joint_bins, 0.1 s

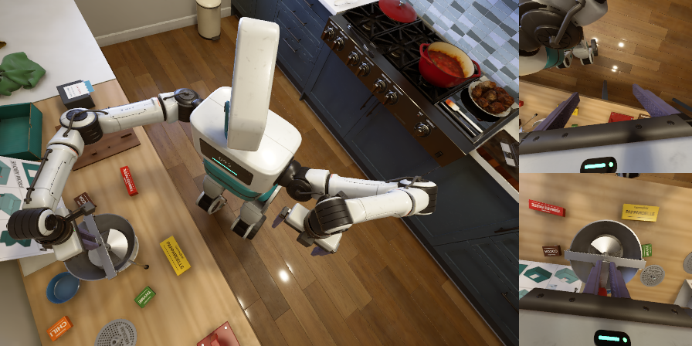R joints 100 29 -85 69 95 -103 65, 558 -195 254, -1 0 -100, 41 91 0, 19. L joints 26 125 20 127 -34 102 -138, 212 307 389, 0 0 -100, 0 100 0, 128. Torso joints 349. Base. Camera 436 193 1089, -43 -11 -90, -55 82 16

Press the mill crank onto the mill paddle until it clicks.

127 129 128 130 127 129 128 1 128 128 128 128 128 128 128 255 128 128 128 128
